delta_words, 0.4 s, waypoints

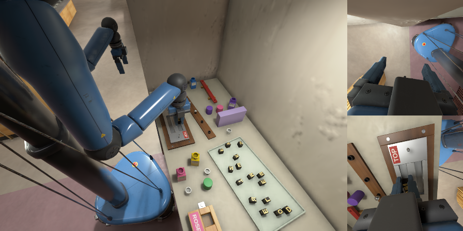R -8 578 470, 0 100 0, -97 0 -25, 17. L -325 486 829, 1 100 1, 1 1 -100, 94. Base. Camera 629, -4 75 66, 100 6 0

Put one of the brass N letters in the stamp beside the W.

R down 7 away 4 close 17 L right 0 B500500500
